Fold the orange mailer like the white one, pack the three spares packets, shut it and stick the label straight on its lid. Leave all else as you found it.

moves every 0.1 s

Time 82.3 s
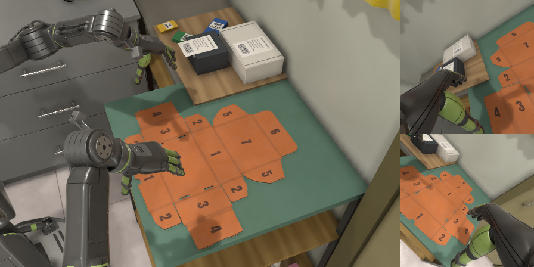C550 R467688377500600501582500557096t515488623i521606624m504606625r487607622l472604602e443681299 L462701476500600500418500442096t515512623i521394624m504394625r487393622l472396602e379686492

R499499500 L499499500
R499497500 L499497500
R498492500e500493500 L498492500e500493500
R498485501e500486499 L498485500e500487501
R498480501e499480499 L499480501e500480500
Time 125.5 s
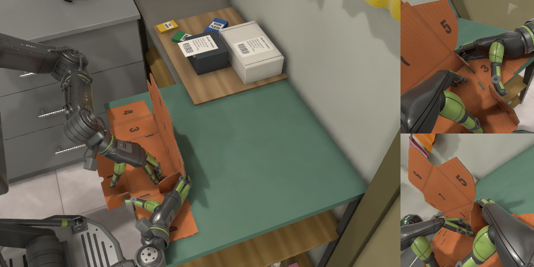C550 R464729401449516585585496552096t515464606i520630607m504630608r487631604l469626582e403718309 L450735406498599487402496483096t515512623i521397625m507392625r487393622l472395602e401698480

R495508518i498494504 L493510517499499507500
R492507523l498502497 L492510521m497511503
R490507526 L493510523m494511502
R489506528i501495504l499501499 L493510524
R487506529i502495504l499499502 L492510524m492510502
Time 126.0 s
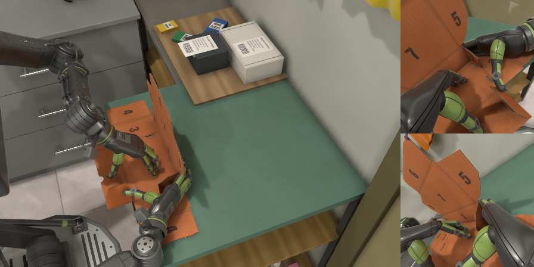C550 R464729407452516586587497549096t515464606i518629607m504630608r487631604l468629577e403719311 L448735414497599486401495484096t515512623i522397625m509396625r487393622l472395602e396697488

R487506526t501500500l500497504 L493510521m492509502
R487506523i503496503l500497505 L494510516m494507502
Rl500497504 L495510510m494504502
R490506513i504497503l500498504 Lm495502502
Rl499499502 Lm494501502
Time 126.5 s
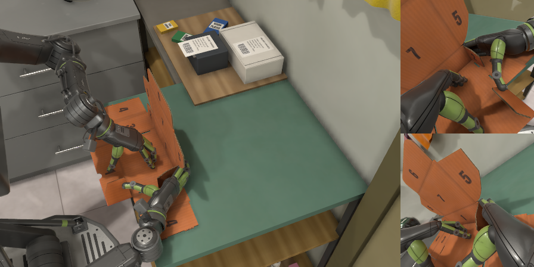C550 R463729411452516586587497549096t515463606i520628608m504630608r487631604l469627580e404720314 L447735418497599486402494483096t515512623i521397625m504399626r487393622l472395602e393696492

Ri504498502l500498503 Lm495500502
Rl500497505 Lm495499502
R489506512l500496505 Lm495498501
Ri504498502l500496505 L497510506m495497501
Rl500497505 Lm495496501
R489507512t500500501l500497504 Lm495496501
Lm495495501
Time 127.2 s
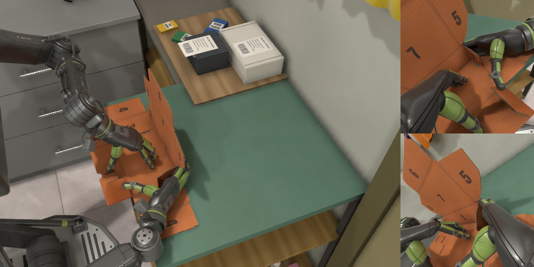C550 R463729411452516586587497549096t515463606i521630607m504630608r487631604l470624584e404720314 L446735418496599486402494483096t515512623i521397625m504398626r487393622l472395602e393696492

Rl499498503 L498509506m495494500
hold
R490505509503493506500t499501500 Lm495494500
R493501501503492506500t498501500 Lm495493500
R496497493503492506500t499500500l499499501
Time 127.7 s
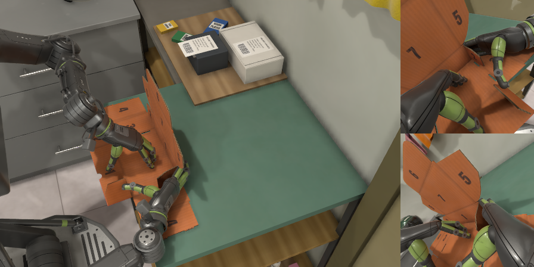C550 R462729410448514584585498553096t514464606i521630607m504630608r487631604l470624584e405720314 L446735419496599486402494483096t515512623i521396625m504395626r487393622l472395602e393696492

R498495488503493504500t501500500 Lm495493500
R500496485
R500499487l498502498 L498508503
R499504491l499503497
R500508496l500503496 L499508504
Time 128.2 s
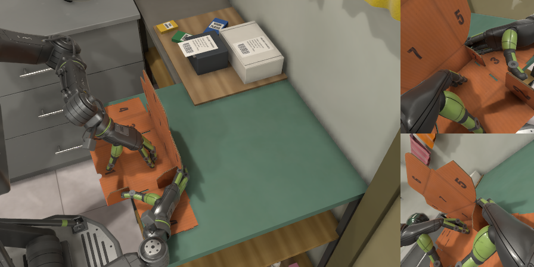C550 R462728405443511582582498557096t516464606i525631607m504630608r487631604l469624585e406718312 L446735419496599486402494483096t515512623i521396625m503393626r487393622l472395602e393696492

R500509499i499497502
R500508499 Lm496495499
Ri497496503
Lm497496499
Ri496494504 Lm497497500
R501508498i495494504 L500508504
R501510498i494494504l499502498
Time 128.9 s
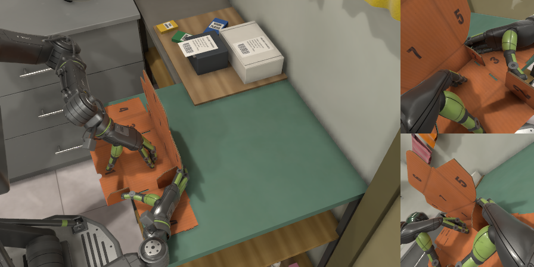C550 R462728405443512581582497557096t516464606i525631606m504630608r487631604l470624585e406719312 L446735419496599486402493483096t515512623i521396625m503392625r487393622l472395602e393696491

R501513498i494494504 Lm498497500
R501514498i493493504l499502497 L500509503m498498501
R501514498i493493504l499502497
R501514498500500506500i492493504
Rl498503496 Lm498499501
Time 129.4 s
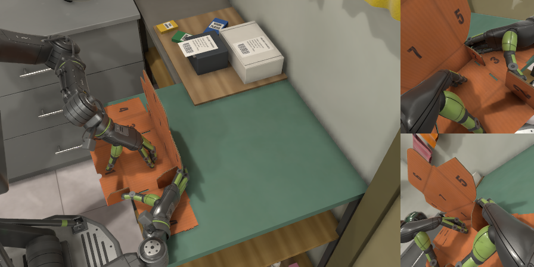C550 R462729405444514582582495557096t516464606i523630606m504630608r487631604l470625583e405719312 L446735419496599486402494483096t515512623i521396625m503392625r487393622l472395602e393696491

Ri493493504
hold
Ri494493505l499501498 L500504503t500488502i500508501m500508501r500508500l501505503
R501515497 L500492503t500484502i500512501m500512501r500512500l501508504
R501516497i494492505 L497482500500502501500r500511500
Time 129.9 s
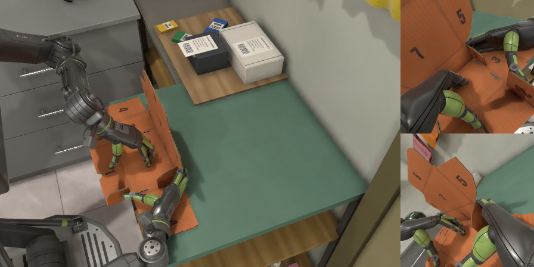C550 R462729405445515582582495556096t516464606i521631606m504630608r487631604l470624584e405719312 L445732420494599486402492482082t515501625i521407627m504401626r487403622l472402605e394696491

Rl498502497 L487483490500509491500i500505498m500511500r500511500l500507503
L477493482501516484500i500506498m500511499r500511500l500501501e487503509
L472498479501519480500t500498498i500510500m500511500r500511500l500508503e482506510
Rl498503496 L472499479500519479500t500493499i500512500m500512500r500511500l500518502e478508509
L472500478500519479500t500490499i500512500m500512500r500511500e476509508
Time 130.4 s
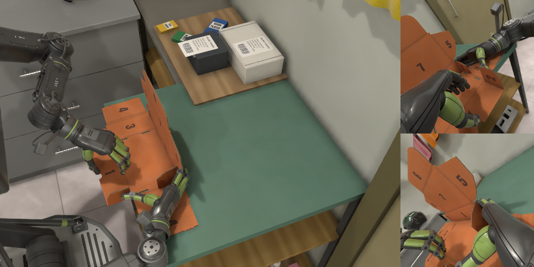C550 R462729405445515582582494556096t516464606i521630606m504630608r487631604l470625583e405719312 L433729410523596485404525513056t515491624i521421625m504419626r488420622l472418610e387697496

Ri494491505 L473500479501520479500t500489500i500505500m500507500r500505500l500510500e476508508
Rl498502497 L474501480501520479500t500490500i500504500m500505500r500504500l500503500e475507508
L478505481499518479500t500496500i500503500e474506509
L490517485494516479500t500501500i500501500e471505509
Ri494492506 L502527490492514482500t500496499i500503499m500502499
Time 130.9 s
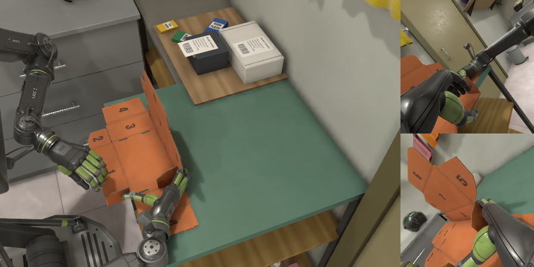C550 R462729405445515582582494556096t516464606i521630606m504630608r487631604l470625583e405719312 L422733400552580469431560540041t515482624i521426625m504426625r488426622l472424609e373701500

L514524498494511488500t501484498i500508499m500505499
L525513503496507493500t500499500i500501500m500501500
Rl498501498 L531502507t499503501i500497501
Ri495490506 L528493507t499507501e514491503
Rl497501498 L517484505m500499500e513489505
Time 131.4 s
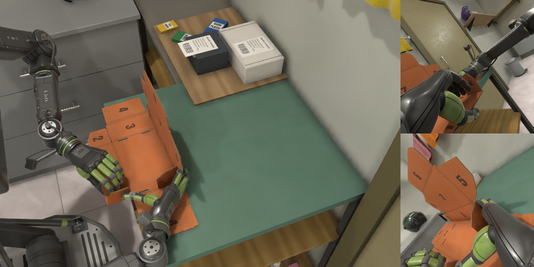C550 R462729405445515582583494556096t516464606i521631606m504630608r487631604l470624584e405719312 L433736401555573460440568542042t520484625i521427626m504427625r488426622l472424609e372700502

Ri495489506l497502498 L511478504501499500500e511487507
Rl497499501 L512476505503499502500t493494500e515483508
Rl497500500 L515477507504500504500t491493499e521477508
Rl497499501 L519480508506500507500t490492499
Rl497500501 L523484509507500509500t490492499
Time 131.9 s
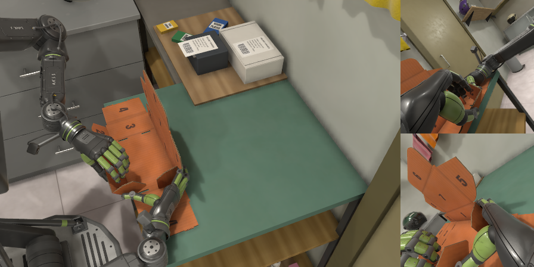C550 R462729405445515582583494556096t516464606i521629607m504630608r487631604l470623585e405719312 L438725404549580464434560545038t518480625i521427626m504427625r488426622l472424609e382690505

Rl497499501 L526490510508500509500t490494499
Rl497498503 L524494509507500508500
Rl497497503 L515497506
Ri495492505l496497503 Lt494499499
Rl496497503
Rl496498503 L503500501t495500499
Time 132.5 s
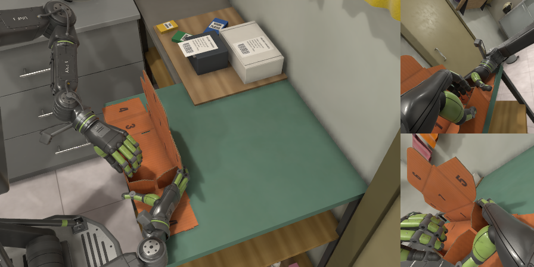C550 R462729405446515582583494556096t516464606i521629607m504630608r487631604l471621587e405719312 L445722406541586470429551549035t514477624i521427626m504427625r488426622l472424609e391679506

R500513497l496498503 Lt495501499
R500508497l496497503 Lt495501500
R499503497i495493505 Lt495501500
R499499498501499507500i495494504 L502500502501500500500t495501500
R498497500501501506500l497498502 Lt496501500
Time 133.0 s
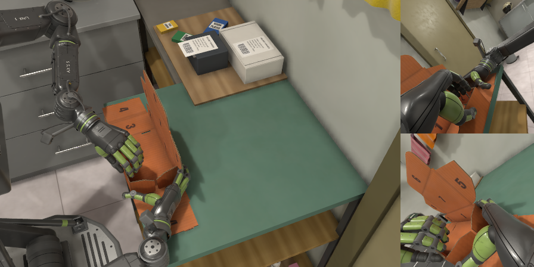C550 R463728405445513583583497556096t516464606i518627609m504630608r487631604l468619590e405719312 L446722406541586470429551549037t514478624i521427626m504427625r488426622l472424609e392678506

R496499504501504505500i497496502 Lt496501500
R495500506500506503500i499497502 Lt496501500
R496501504500504502500i500498501 Lt497501500
Ri500499501l500499501
Ri501499500 Lt497502500
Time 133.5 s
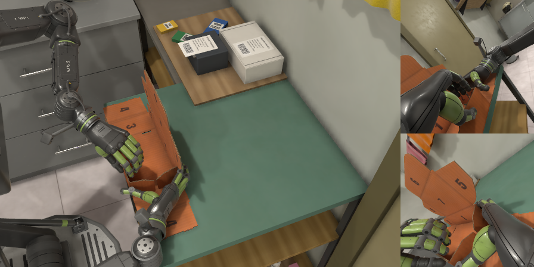C550 R462727406450511586586498550096t516464606i518627609m504630608r487631604l468618590e402719311 L446722406541586470429551549037t514479624i521427626m504427625r488426622l472424609e392678506

R497501502i501500500l501499501
Rt495504504l501497503 Lt498502500
Rt496509508
Rt496511508l501498502
Rt497511507i500498501
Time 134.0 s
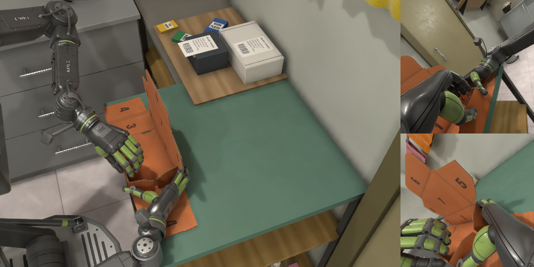C550 R462728406450511586587499550096t511472614i519628608m504630608r487631604l469617592e402719311 L446722406541586470429551549038t514480624i521427626m504427625r488426622l472424609e392678506

Rt496511506
Rt497512506
Rt497514506
Rt497515506 Lt499502500
Rt498514506l500499502
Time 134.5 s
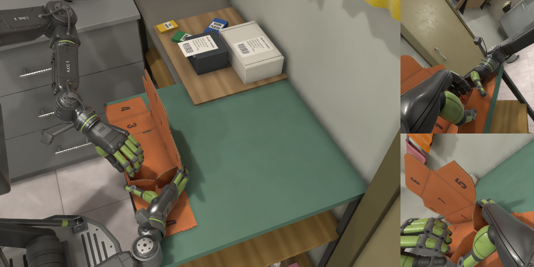C550 R462727406450511586586499551096t509479617i519628608m504630608r487631604l469618591e402719311 L446723407541586471429551549039t513481624i521427626m504427625r488426622l472424609e391678506

Ri499497502 Lt500501500
Rt498511505l500497503 Lt502499500
hold
hold
R498501505 L498499504
R497501510 L498499508
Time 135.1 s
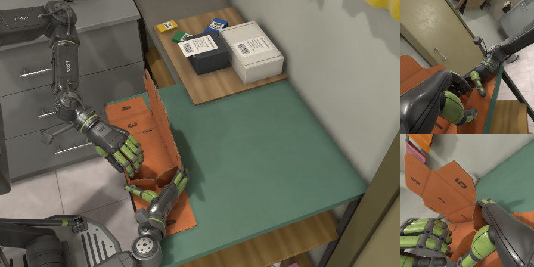C550 R462728406450511586586499551096t509479618i519629607m504630608r487631604l469618592e402719311 L446723407541586471429551549038t515480624i521427626m504427625r488426622l472424609e391678507

R496501515 L497499512
R495501519500500501500 L497499516500501500500
R494500520 L496499517e488491511
R494501520 L496500516e488492510
R495501516501500501500 L497500513e489495508
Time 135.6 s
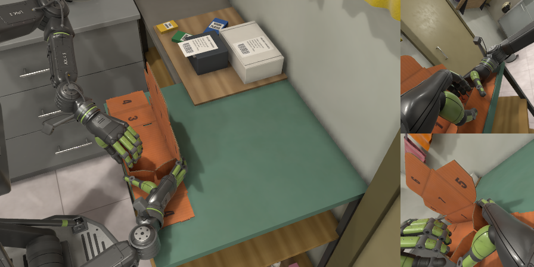C550 R461728414451511586587499550096t509479618i519629607m504630608r487631604l469618591e402721315 L444723415541586470430551550038t515480624i521427626m504427625r488426622l472424609e385675512

R496502511 L498499509
R497506507
R497510504 L499499501
R497513504
R497516504l499498502
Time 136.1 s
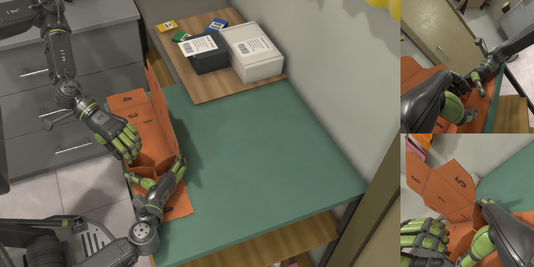C550 R460728416451512587587498549096t513479619i520629607m504630608r487631604l471618592e402721317 L443722417541586470430551550038t515480624i521427626m504427625r488426622l472424609e383674513

R497516504
hold
hold
hold
Rl498499501
L502501502
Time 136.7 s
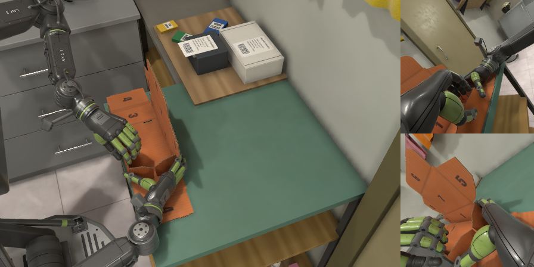C550 R460729416452514586587497549096t515479619i521629607m504630608r487631604l472618592e403721317 L443722417541586470430551550038t515480624i521427626m504427625r488426622l472424609e383674513

L503501502
L504501503
hold
hold
hold
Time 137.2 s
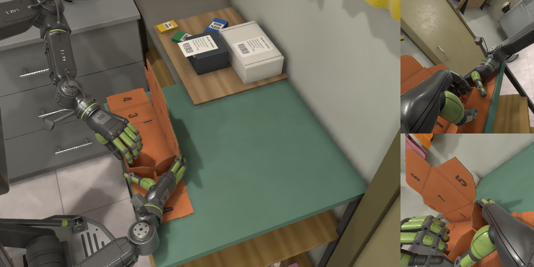C550 R460729416452514586587497549096t515479619i521630607m504630608r487631604l472618591e403721317 L444723417541586470430551550038t515480624i521427626m504427625r488426622l472424609e383674513

Le496505500
Le487516499
Le480525498
Le479528495
Le479527494
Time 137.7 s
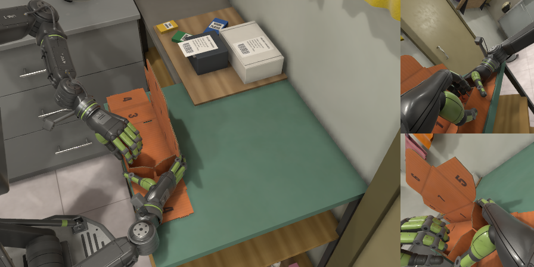C550 R460729416452514586587497549096t515479619i521630607m504630608r487631604l472618591e403721317 L444723417541586470430550550038t515480624i521427626m504427625r488426622l472424609e376683512

Le479527492
Le479527490
Le480526487
L502500501e480526485
Le480526483
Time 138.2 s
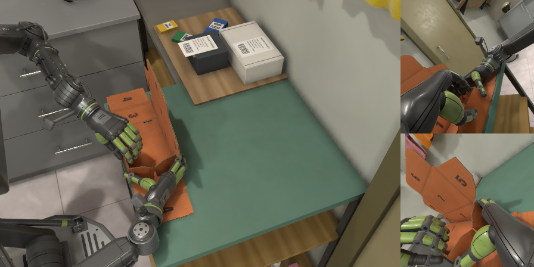C550 R460729416452514586587497549096t515479619i521630607m504630608r487631604l472618591e403721317 L444723417541586470430550550038t515480624i521427626m504427625r488426622l472424609e365697506

Le480526481
L502500502e480526478
Le480526475
Le481526471
Le481526467
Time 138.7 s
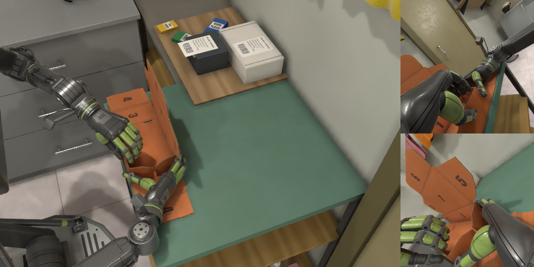C550 R460729416452514586587497549096t515479619i521630607m504630608r487631604l472618591e403721317 L444723417541586470430550550038t515480624i521427626m504427625r488426622l472424609e354711494

Le481525463
Le482524458
L502500502e484522454
Le487518454
hold
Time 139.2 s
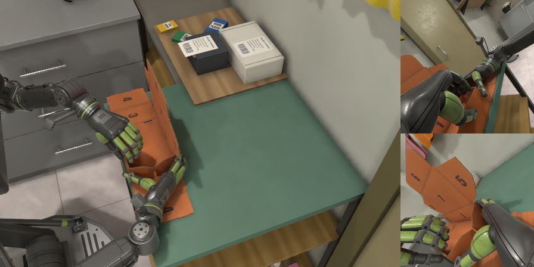C550 R460729416452514586587497549096t515479619i521630607m504630608r487631604l472618591e403721317 L444723417541586470430551551038t515480624i521427626m504427625r488426622l472424609e345723471

hold
hold
hold
L490498508502501502500
L478495517505502506500e490495516
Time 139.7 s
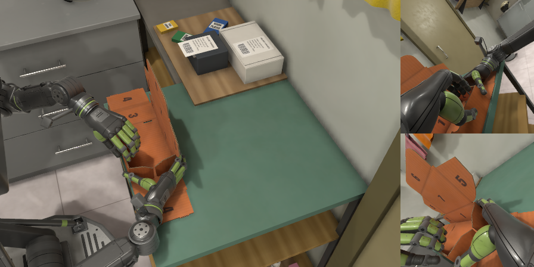C550 R460729416452514586587497549096t515479619i521630607m504630608r487631604l472618591e403721317 L441722419539588472430548553038t515480624i521427626m504427625r488426622l472424609e344723471

L476491529509505513500e506489531
L478488540512509517500e521481546
L479491549508512511500e502473551
L478497553501514502500e473469546
L478501553495513496500e455468534
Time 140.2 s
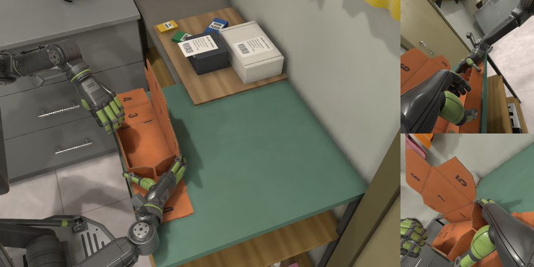C550 R460729416452514586587497549096t515479619i521630607m504630608r487631604l472618591e403721317 L427718443521595477436531571038t515480624i521427626m504427625r488426622l472424609e342712493

L481504550491511492500e453474518
L488506539485505487500e456491494
L495509527480498483500e464510471
L498512520478495481500
L501512517479495482500
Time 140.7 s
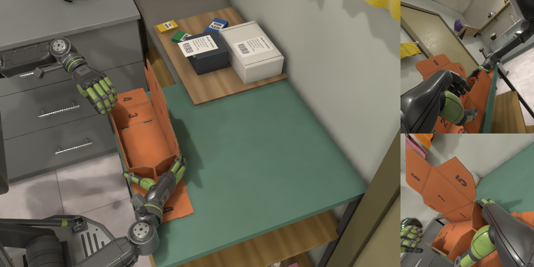C550 R460729416452514586587497549096t515479619i521630607m504630608r487631604l472618591e403721317 L422722459545573449453568555038t515480624i521427626m504427625r488426622l472424609e321710487

L510509514485497488500
L521506511492500494500
L528504508497505498500
L530502505500509500500
L530502498500510501500
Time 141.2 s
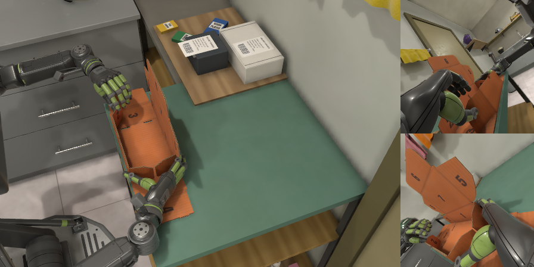C550 R460729416452514586587497549096t515479619i521630607m504630608r487631604l472618591e403721317 L434723463547563438462578550039t516480624i521427626m504427625r488426622l472424609e334716484

L528502490500510501500
L523501482500510500500t498499500
L517500477500509500500
L509500474500509500500
L502501471500509500500t498497500
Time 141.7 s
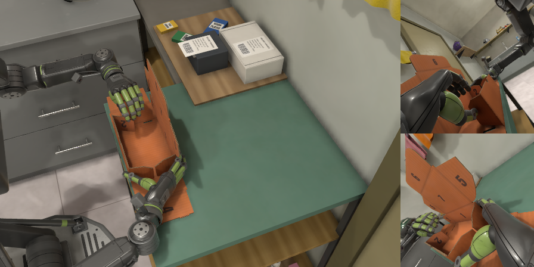C550 R460729416452514586587497549096t515479619i521630607m504630608r487631604l472618591e403721317 L442724451534563430472578556039t515481624i521427626m504427625r488426622l472424609e350717485

L494500473500509500500t498497500
L489499478500509500500
L491499488
L497500497499502500500t501498500
L501500501
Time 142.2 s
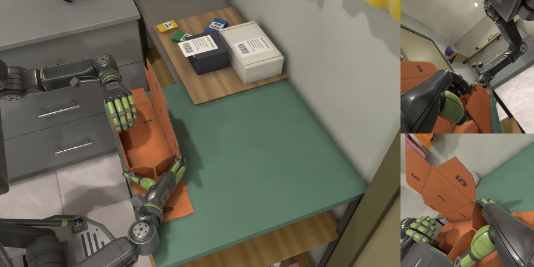C550 R460729416452514586587497549096t515479619i521630607m504630608r487631604l472618591e403721317 L437723443527563427478578559038t513480625i521427626m504427625r488426622l472424609e350718483

L502500501500500500500t502498500
hold
L503500503500499500500t502492499i500507499m500506500r500507500l500506500
L510498515501495501500t502487500i500513500m500512500r500513500l500512500
L517495529502490502500t501488500i500512500m500512500r500513500l500512500
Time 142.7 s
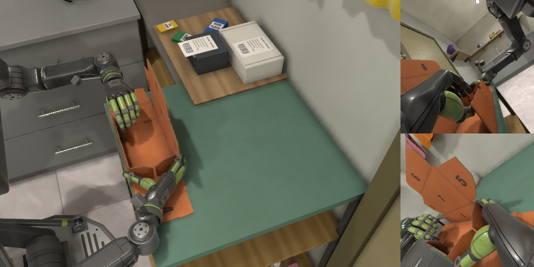C550 R460729416452514586587497549096t515479619i521630607m504630608r487631604l472618591e403721317 L440723447531564430474577559020t515471625i521436626m504435625r487435622l472433609e351718484

L515497542504486503500t500495500i500505500m500505500r500506499l500506500
L510500549507484504500t501491497i500505498m500503499r500505499l500505500e488489519
L510504551508484505500t502480493i499510496m500506498l500504500
L514507551508485506500t500498500i500503500m500504500
L518509549507487506500t500499500i500500501m500501500
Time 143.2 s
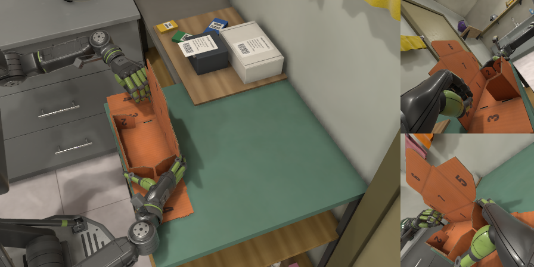C550 R460729416452514586587497549096t515479619i521630607m504630608r487631604l472618591e403721317 L448724474542575449452566558000t516458622i521444624m504443624r487442621l472440609e348713493

L519510544506489505500t500497499i500503500m500501500
L521512534504493503500t502484493i499509496m501504498
L522512521t502483493i499510496m501505498
L517508499t501490496i500507497m500503499
L508503482t500511504i501496501m499496502
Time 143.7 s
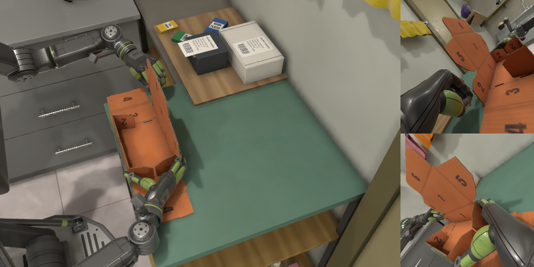C550 R460729416452514586587497549096t515479619i521630607m504630608r487631604l472618591e403721317 L457729484543579456445562556000t515453620i521445624m504446623r487442621l472440609e357710495

L494501478500499500500i501497502m500497502
L483501480500498500500
L480502480500496500500
L483502478500494500500i499500500
L489502475499493500500i500501499
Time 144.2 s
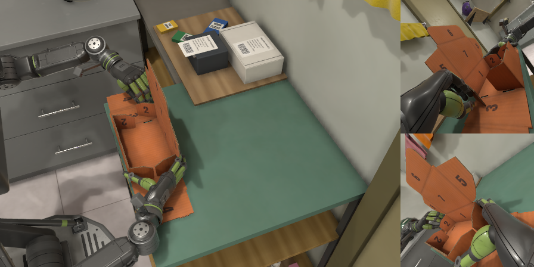C550 R460729416452514586587497549096t515479619i521630607m504630608r487631604l472618591e403721317 L448730472547579460441562552006t515464624i521442626m504443625r487442621l472440609e344714490

L495501472499494500500e480504490
L500501471500495500500e487504491
L503501470500495501500
L506502469499495501500i500497501
L510501472500495500500m500498501
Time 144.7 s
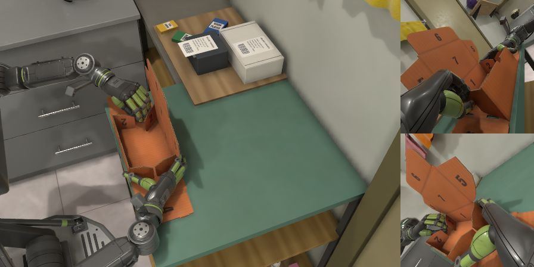C550 R460729416452514586587497549096t515479619i521630607m504630608r487631604l472618591e403721317 L449730456550579464435562545006t515464624i521443625m504444625r488443621l472440609e338717485

L517501479500495500500m499498501
L522501486500494500500
L516501493r500498501
Lr500499501
Ri498496503 Ll498496501
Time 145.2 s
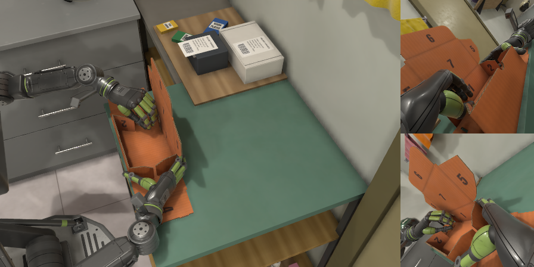C550 R460729416452514586587497549096t515479619i521632605m504630608r487631604l472618591e403721317 L454730451553579468433562541007t515464624i521443625m503442626r488444621l474443609e341720479

Ll498495501
L503498501t500506500i500493500m501494499r500491501l498491501
L502484501t500518500i500483500m501482500r499477500l496477500
L500468503t500518500i500484500r500476500l498476499
Ri499496503l498499501 L494464512499502499500t500514500r500487499l498479499
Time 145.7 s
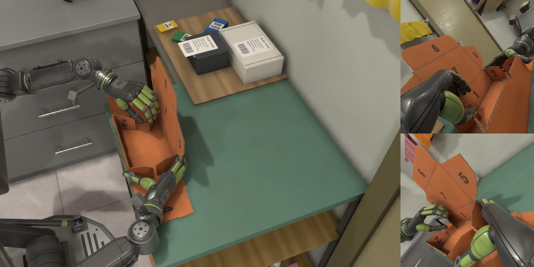C550 R460729416452514586587497549096t515479619i521633604m504630608r487631604l472618591e403721317 L454721451553578467433562541039t515481624i521427625m504426626r487421622l474423608e342719481

L486472523498505497500t500504500i500496500r500499499l499488499e490488518
L478489536496507496500r500504500l499493499e480488515
L473504546495508495500t500498500l498496499e476491509
L470511550494509494500t500499500l499505501e480494503
L470511551494510493500l500508502
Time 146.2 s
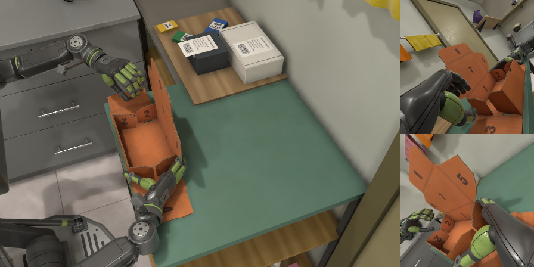C550 R460729416451514586587497549096t515479619i521632605m504630608r487631604l472618591e403721317 L440718472555570454445572544042t515482624i521425625m504425626r488424622l472417608e333714487

L470512551495510493500
Ri499496503 L471513550495509494500l500504501
L472515549494509494500
L474518545495508494500
L482525532496506496500
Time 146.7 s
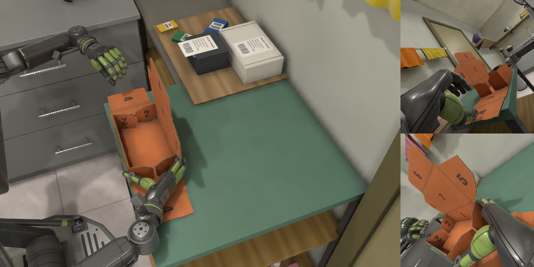C550 R460729416452514586587497549096t515479619i521632605m504630608r487631604l472618591e403721317 L425726497554558439462582543042t515482624i521425625m504425626r488424622l472422610e336712492

L491531519498503498500
L496536510499502499500
L499537506499501499500
L500537505
L500534505499500500500
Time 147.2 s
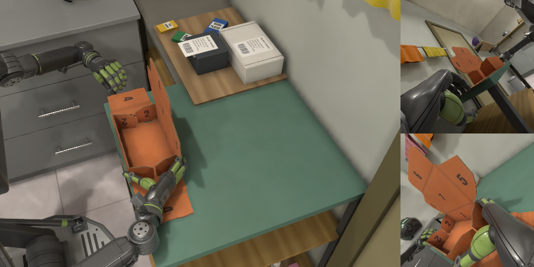C550 R460729416452514586587497549096t515479619i521632605m504630608r487631604l472618591e403721317 L422745501555554436465584541042t515482624i521425625m504425626r488424622l472422610e346712493

L500521503
hold
hold
hold
L506500493
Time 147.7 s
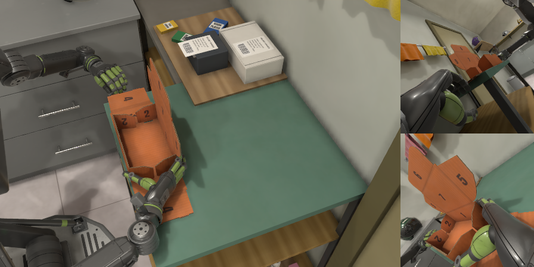C550 R460729416451514586587497549096t515479619i521632605m504630608r487631604l472618591e403721317 L422748501555554436465584541042t515482624i521425625m504425626r488424622l472422610e350712493

L510498485
L510491484500501500500e488505493
L507484488e485502496
L508481486i501493501
L509479483i502490502
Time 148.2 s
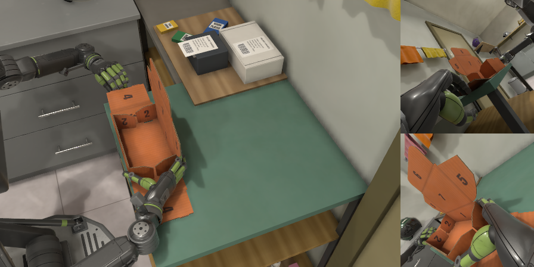C550 R460729416452515586587497549096t515479619i521632605m504630608r487631604l472618591e403721317 L425740496555553435466585541038t515482624i520432624m504426625r488424622l472422610e345714491

L510479480501502501500i502488502
L511481479501503502500i502489502
L510479482501503501500i501496500
L508478486501503500500i500502500
L509482484500505500500i499504499m499499500
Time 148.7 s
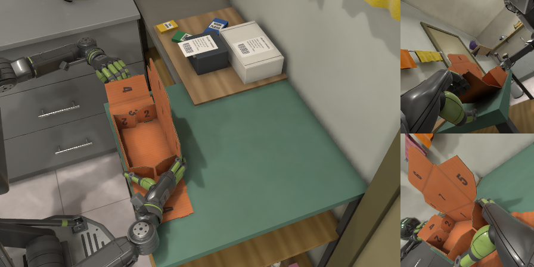C550 R460729416452514586587497549096t515479619i521632605m504630608r487631604l472618591e403721317 L429729486550554433468584544043t515482624i522423626m504425625r488424622l472422610e341715489

L511487481500507500500
L513491478500508500500
L514492476500509500500m500499500
L514493476500509501500
L513494476500510500500e516499502
